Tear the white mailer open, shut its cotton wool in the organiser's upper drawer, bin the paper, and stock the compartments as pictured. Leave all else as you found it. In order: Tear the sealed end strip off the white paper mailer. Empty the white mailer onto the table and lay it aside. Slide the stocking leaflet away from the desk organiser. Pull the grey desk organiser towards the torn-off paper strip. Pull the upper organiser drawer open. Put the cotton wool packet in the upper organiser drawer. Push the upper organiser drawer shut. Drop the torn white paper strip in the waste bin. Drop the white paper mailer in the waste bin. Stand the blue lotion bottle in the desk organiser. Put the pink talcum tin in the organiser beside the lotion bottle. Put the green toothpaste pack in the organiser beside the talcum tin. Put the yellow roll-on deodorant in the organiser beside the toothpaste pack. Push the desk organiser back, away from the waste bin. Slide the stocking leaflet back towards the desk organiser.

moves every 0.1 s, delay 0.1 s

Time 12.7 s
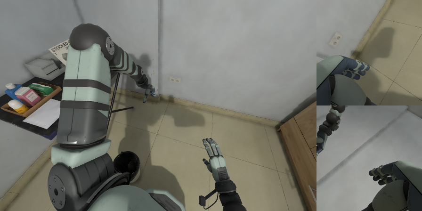C548 R549626297487550585493414550081t513490603i518589604m503590605r489590602e612610212 L490631379493595470442472423081t513510603i518411604m503411605r489410602e461531322 E535548

L539491517510523497500e492519512
L539490512510524498500e497518511
L540492506509526499500e503518511
L540493501509528500500e507517509
L537493498509527500500e508517508
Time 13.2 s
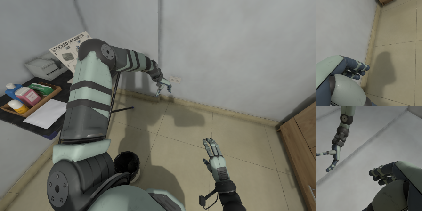C548 R549626297487550586493414550081t513490603i518589604m503590605r489590602e612610212 L511627386488599491413485454081t513510603i518411604m503411605r489410602e458540328 E535548

L534492497509525499500e508516507
L530492497508523497500e508515507
L527492497508521497500e507514506
L523491498507519497500e506516506
L519491498506517496500e506514505
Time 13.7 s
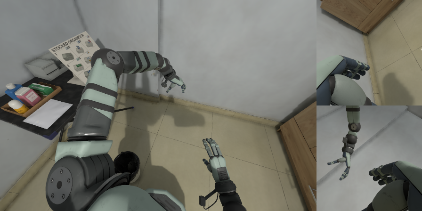C548 R549626297487550586493414550081t513490603i518589604m503590605r489590602e612610212 L529623386492599511400493494081t513510603i518411604m503411605r489410602e462548332 E535548

L516492498505515496500e506512504
L513493498505513496500e505510503
L510494498504510497500e505510503
L508494498504508497500e504509503
L507495498503507497500e503507502
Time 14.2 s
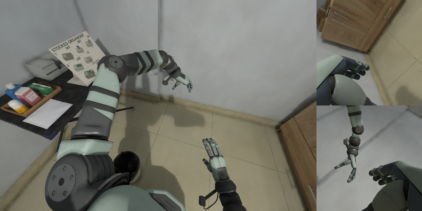C548 R549626297487550585493414550081t513490603i518589604m503590605r489590602e612610212 L537619386503598520402499518081t513510603i518411604m503411605r489410602e463554333 E535548

L504497498502505498500e504504501
L503497498501504499500e503505501
L502497499501502499500
L500499499
hold
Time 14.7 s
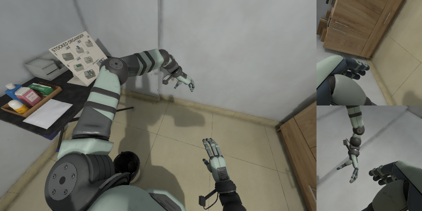C548 R549626297487550585493414550081t513490603i518589604m503590605r489590602e612610212 L539618386508597523403502526081t513510603i518411604m503411605r489410602e464556334 E535548

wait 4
L499498498
hold
hold
hold
B501500501
B504498505
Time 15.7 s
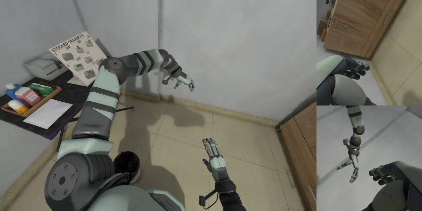C548 R549626297487550585493414550081t513490603i518589604m503590605r489590602e612610212 L539618386508597523403502526081t513510603i518411604m503411605r489410602e463556334 E535548

B508496511
B512495517
B516494523
B520492528
B524490533
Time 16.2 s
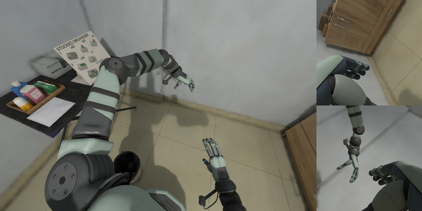C548 R549627297487550586493414550081t513490603i518589604m503590605r489590602e612610212 L539618386508597523403502526081t513510603i518411604m503411605r489410602e464556335 E535548

B528488537
B531487543
B535486548
B538485552
B541484556
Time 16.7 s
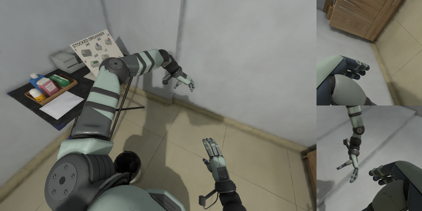C548 R549626297487550586493413550081t513490603i518589604m503590605r489590602e612610212 L539618386508597523403502526081t513510603i518411604m503411605r489410602e464556335 E535548

B544484560
B547483564
B550482568
B553480572
B555480574
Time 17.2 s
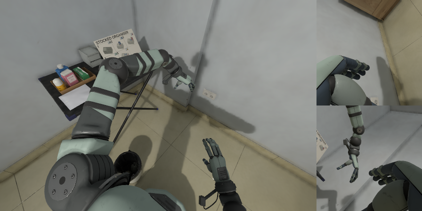C548 R549626297487550586493413550081t513490603i518589604m503590605r489590602e612610212 L539618386508597523403502526081t513510603i518411604m503411605r489410602e464556335 E535548

B556480576
B558479579
B559478581
B561478582
B562478584
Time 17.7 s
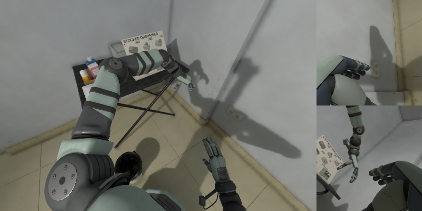C548 R549626297487550586493413550081t513490603i518589604m503590605r489590602e612610212 L539618386508597523403502526081t513510603i518411604m503411605r489410602e463556334 E535548

B563478585
B563478585
B563478585
B562478585
B562478585
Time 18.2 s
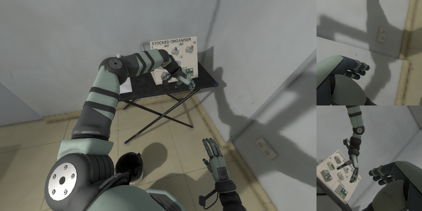C548 R549627297487550586493413550081t513490603i518589604m503590605r489590602e612610212 L539618386508597523403502526081t513510603i518411604m503411605r489410602e463556334 E535548

B562478584
B561479582
B559479580
B558479579
B556479577
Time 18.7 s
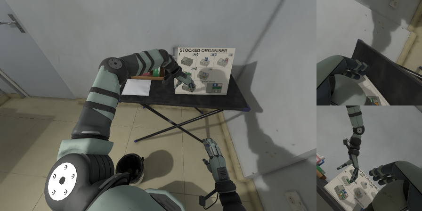C548 R549627297487550585493414550081t513490603i518589604m503590605r489590602e611610212 L538618386508597523403502526081t513510603i518411604m503411605r489410602e463556334 E535548

B554480574
B552481570
B550482567
B547482564
B544483560
